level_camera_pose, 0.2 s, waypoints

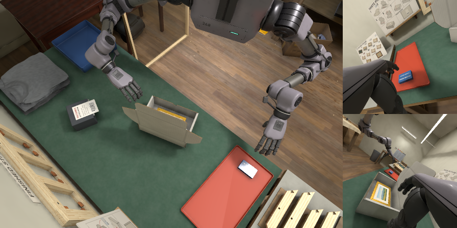R -153 864 524, 27 94 -21, 74 -34 -58, 75, tips 15 2 124, 25 92 125, 5 92 125, -15 92 122, -37 89 109. L 439 927 326, -4 99 -9, 39 10 92, 96, tips 15 23 119, 27 -117 117, 5 -119 117, -17 -119 114, -42 -113 95. Base. Camera 1047, 3 90 43, 100 -3 0
R462716381527594479574466442075t500500500i500500500m500500500r500500500l500500500 L610732331496599491539510592096t500500500i500500500m500500500r500500500l500500500 B500500500

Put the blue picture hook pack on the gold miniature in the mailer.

Rt499500500 L607734325496599491539510592096t500500498i500503502m500503503r500504503l501504503
